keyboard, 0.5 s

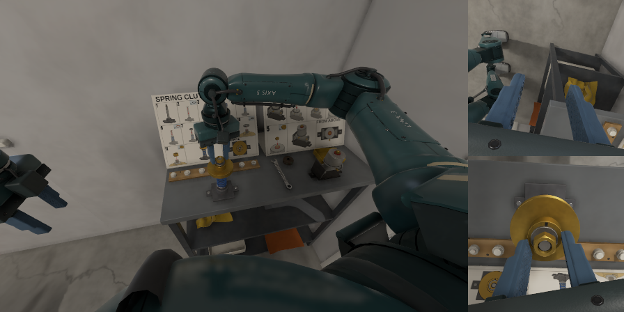R -45 326 348, -1 100 0, -89 -1 -46, 33. L -381 309 154, 0 100 -1, -20 1 98, 46. Base. Camera 504, 0 68 74, 100 0 0

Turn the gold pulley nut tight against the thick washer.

R> q12 x21
